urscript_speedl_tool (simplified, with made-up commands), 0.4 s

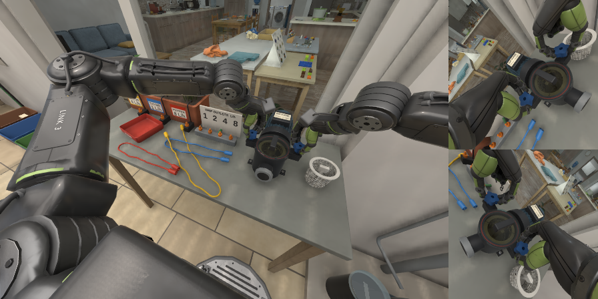R 236 330 331, 1 100 0, -10 0 100, 26, tips 17 27 124, 24 67 125, 6 69 125, -10 41 57, -22 40 52. L 95 326 395, 0 100 0, -74 0 -67, 27, tips 14 -26 124, 25 -68 125, 7 -69 125, -9 -41 57, -21 -40 52. Base. Head 24 46. Camera 481, 0 72 69, 100 0 0

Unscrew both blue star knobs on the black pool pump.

right: speedl(in_tool([0.001, 0.000, 0.000, 0.00, -0.01, -1.52]), a=5)
right: rq_move(224)
right: set_thumb([0.000, 0.000, 0.000])
right: set_index([0.000, 0.000, 0.000])
right: set_middle([0.000, 0.000, 0.000])
right: set_ring([0.000, 0.003, -0.003])
right: set_little([-0.001, 0.002, -0.002])
left: speedl(in_tool([0.003, -0.001, -0.001, 0.00, 0.01, -1.53]), a=5)
left: rq_move(223)
left: set_thumb([0.000, 0.000, 0.000])
left: set_index([0.001, -0.001, 0.002])
left: set_middle([0.000, 0.000, 0.000])
left: set_ring([-0.002, -0.002, -0.002])
left: set_little([-0.001, -0.002, -0.002])
set_base([0.000, 0.000, 0.000])
set_head([0.00, 0.00])
